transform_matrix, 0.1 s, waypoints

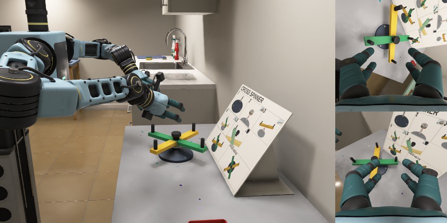R 470 -155 231, 65 57 -50, 66 -75 1, 46, tips 19 -31 131, 19 31 131, -19 31 131, -19 -31 131. L 421 92 208, 48 -40 -78, 55 -56 62, 70, tips 18 43 131, 19 -43 131, -19 -43 131, -19 43 131. Base. Camera 320 -1037 502, 15 95 -29, 99 -15 1
right matrix: 0.373 0.664 0.648 0.470 0.339 -0.747 0.571 -0.155 0.864 0.007 -0.504 0.231; gripper: 0.046; thumb: 0.019 -0.031 0.131; index: 0.019 0.031 0.131; middle: -0.019 0.031 0.131; ring: -0.019 -0.031 0.131
left matrix: 0.682 0.554 0.478 0.421 0.730 -0.557 -0.395 0.092 0.048 0.619 -0.784 0.208; gripper: 0.070; thumb: 0.018 0.043 0.131; index: 0.019 -0.043 0.131; middle: -0.019 -0.043 0.131; ring: -0.019 0.043 0.131
base: 0.000 0.000 0.000

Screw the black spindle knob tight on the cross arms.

right matrix: 0.380 0.664 0.645 0.471 0.345 -0.748 0.567 -0.155 0.859 0.007 -0.513 0.231; ring: -0.019 -0.032 0.131
left matrix: 0.686 0.538 0.489 0.416 0.726 -0.550 -0.414 0.095 0.046 0.639 -0.768 0.209; gripper: 0.069
base: 0.000 0.001 0.000
